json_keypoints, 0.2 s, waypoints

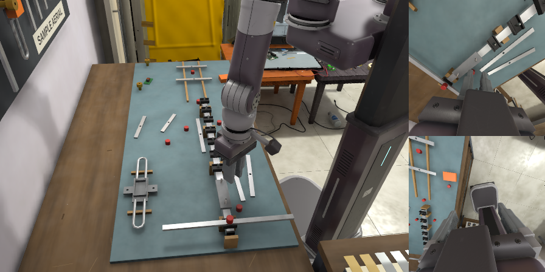R 343 67 260, 0 0 -100, 0 -100 0, 94. L -110 545 106, 0 0 -100, 22 -98 0, 19. Base. Camera -537 903 667, 66 -42 -63, -53 -85 2
{"right": {"points": [343.0, 67.6, 380.1, 343.0, 124.2, 260.0, 343.0, 10.2, 260.3]}, "left": {"points": [-110.1, 545.5, 225.6, -105.7, 526.0, 105.7, -114.2, 564.0, 105.6]}, "base": [0.0, 0.0, 0.000]}

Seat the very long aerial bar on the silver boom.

{"right": {"points": [343.0, 67.4, 380.2, 342.9, 124.3, 260.1, 342.9, 10.3, 260.2]}, "left": {"points": [-67.7, 511.3, 219.7, -70.0, 491.3, 99.9, -65.4, 530.0, 99.6]}}
